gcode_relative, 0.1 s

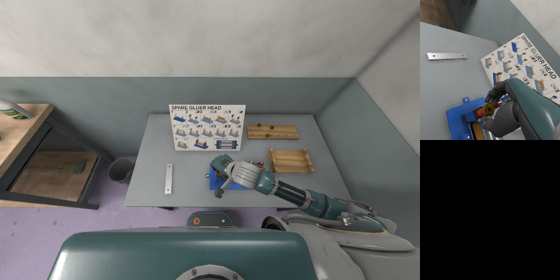R 319 -46 161, 0 -1 -100, 77 63 -1, 26, tips 14 26 124, 23 68 125, 6 66 124, -10 42 57, -22 41 52. Base. Head 0 60. Camera 119 -6 796, 51 0 -86, 0 -100 0

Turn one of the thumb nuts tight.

G91 G1 X-0.2 Y1.3 Z-0.7 A-0.1 B-0.1 C10.9 S34.4
M100 (thumb) 0.2 1.1 0.7
M100 (index) 0.0 0.6 1.0
